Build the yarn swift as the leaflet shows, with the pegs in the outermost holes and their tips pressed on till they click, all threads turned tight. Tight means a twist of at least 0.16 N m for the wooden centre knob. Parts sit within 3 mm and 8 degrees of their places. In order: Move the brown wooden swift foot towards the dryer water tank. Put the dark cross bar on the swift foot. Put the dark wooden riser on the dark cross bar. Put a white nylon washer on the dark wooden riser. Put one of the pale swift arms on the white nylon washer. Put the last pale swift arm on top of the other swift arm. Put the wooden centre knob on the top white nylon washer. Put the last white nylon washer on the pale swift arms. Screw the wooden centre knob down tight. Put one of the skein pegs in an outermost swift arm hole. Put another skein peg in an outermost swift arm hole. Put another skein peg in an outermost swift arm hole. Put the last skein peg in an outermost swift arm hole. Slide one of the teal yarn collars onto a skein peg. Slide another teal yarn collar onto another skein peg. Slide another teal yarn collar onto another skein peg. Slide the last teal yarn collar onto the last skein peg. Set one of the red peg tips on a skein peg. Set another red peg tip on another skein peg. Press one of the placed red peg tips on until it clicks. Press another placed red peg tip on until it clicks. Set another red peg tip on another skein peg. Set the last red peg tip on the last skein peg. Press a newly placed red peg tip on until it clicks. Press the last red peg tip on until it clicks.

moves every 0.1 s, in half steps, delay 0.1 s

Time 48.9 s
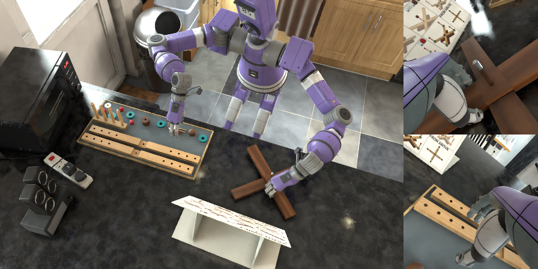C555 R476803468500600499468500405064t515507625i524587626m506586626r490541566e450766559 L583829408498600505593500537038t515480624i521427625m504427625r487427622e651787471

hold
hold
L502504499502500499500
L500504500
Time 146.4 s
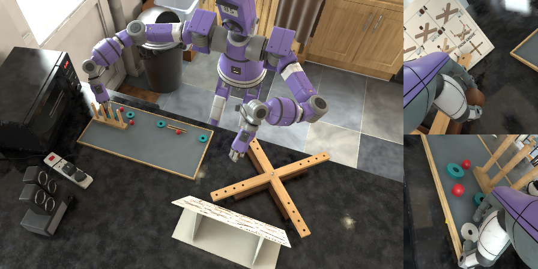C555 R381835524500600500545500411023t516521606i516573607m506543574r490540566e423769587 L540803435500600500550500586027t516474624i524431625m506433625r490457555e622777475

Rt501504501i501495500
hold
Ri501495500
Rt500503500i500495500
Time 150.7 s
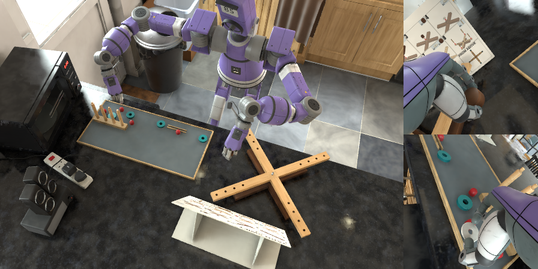C555 R400823527499600500540501408017t517524607i517568608m506544563r490543556e427762606 L533798434500600500547500588027t516474624i524431625m506433625r490457555e614775471

R581480489500508497500
R567488459500508497500
R550502429499506498500
R540508409499506498500
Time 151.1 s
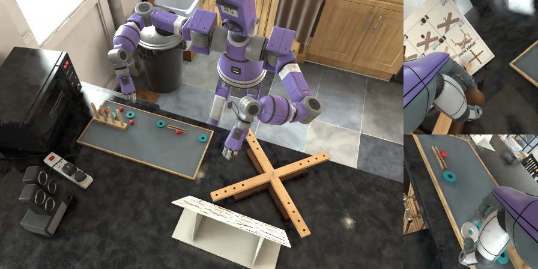C555 R417819522500600500534500406017t517524607i517568608m506544563r490543556e430761613 L533798434500600500547500588027t516474624i524431625m506433625r490457555e614774471

R539510400500506500500
R537510404500506500500
R536508407499506498500
R529508425500506500500
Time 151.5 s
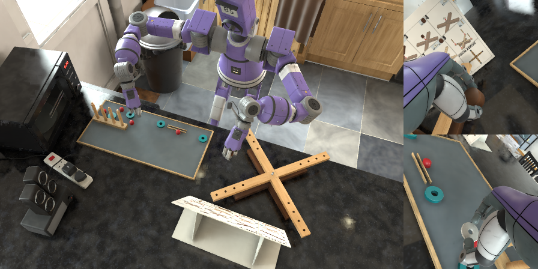C555 R425821501500600500530500404017t517524607i517568608m506544563r490543556e425764598 L533798434500600500547500588027t516474624i524431625m506433625r490457555e614774471

R520506449
R512502472498502501500
hold
R500500500
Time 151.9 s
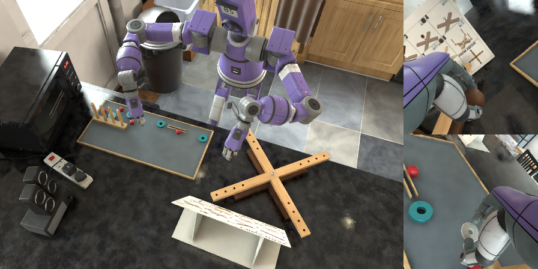C555 R429822491500600500527500404017t517524607i517568608m506544563r490543556e423767587 L533798434500600500547500588027t516474624i524431625m506433625r490457555e614774471

hold
hold
B500502501
R500500500 B500507504
B500513509
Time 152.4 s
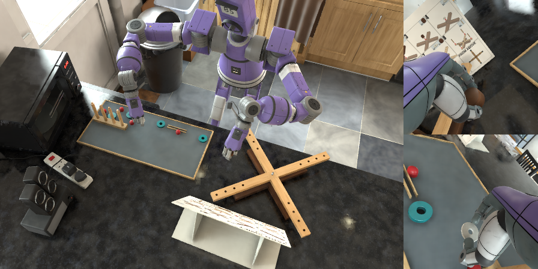C555 R429822491500600500527500404017t517524607i517568608m506544563r490543556e423767587 L533798434500600500547500588027t516474624i524431625m506433625r490457555e615774471

B501520513
B501525517
B501529519
B500532521
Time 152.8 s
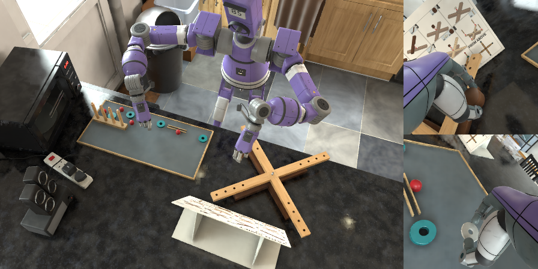C555 R438822485500600500530500405017t517524607i517568608m506544563r490543556e430767579 L543798431500600500545500589027t516474624i524431625m506433625r490457555e626774471

B500534522
B501534523
B501532522
B501530520
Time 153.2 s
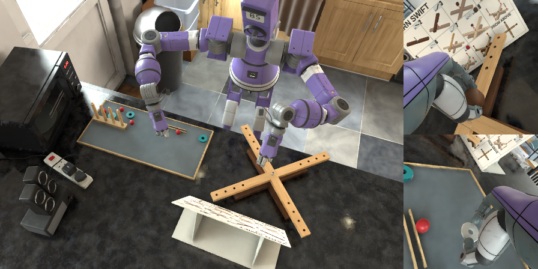C555 R461822471500600500537500407017t517524607i517568608m506544563r490543556e444767566 L570798425500600500538500593027t516474624i524431625m506433625r490457555e647774471

B500526517
B500520513
B500515510
B501509506
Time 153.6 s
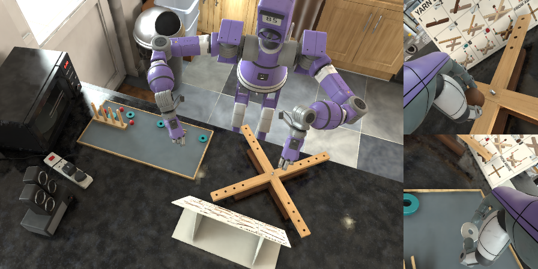C555 R478822462500600500542500409017t517524607i517568608m506544563r490543556e455767556 L589798422500600500533500594027t516474624i524431625m506433625r490457555e663774472

hold
hold
hold
hold
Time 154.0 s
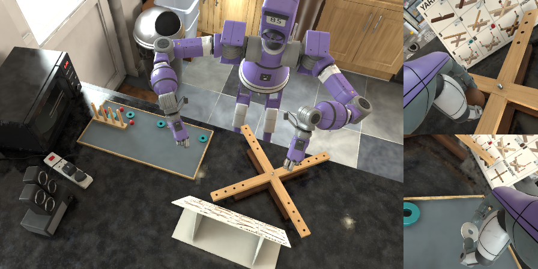C555 R481822460500600500543500410017t517524607i517568608m506544563r490543556e458767554 L592798421500600500532500595027t516474624i524431625m506433625r490457555e666774472

hold
hold
hold
R514496495500502500500 L529486499
